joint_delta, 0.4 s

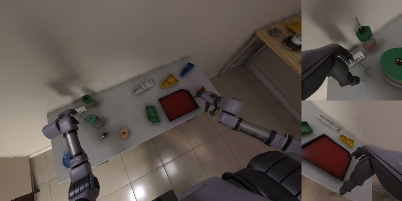R joints -45 56 117 12 -32 46, 316 -442 147, 0 0 -100, 100 0 0, 96, tips 15 -12 123, 26 105 124, 5 106 125, -16 106 122, -40 102 103. L joints 19 10 73 11 -55 -3, 588 349 102, 0 0 -100, -100 0 0, 50, tips 15 -12 124, 23 -77 125, 5 -77 125, -12 -42 56, -28 -39 51. Torso joints 668. Base. Camera 211 -24 895, 33 -15 -93, -43 -90 0

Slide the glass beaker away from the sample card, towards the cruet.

R500500500500500501500 L500500498500501500502t500501500i500499500m500499500r500501500l500501500 B500500500
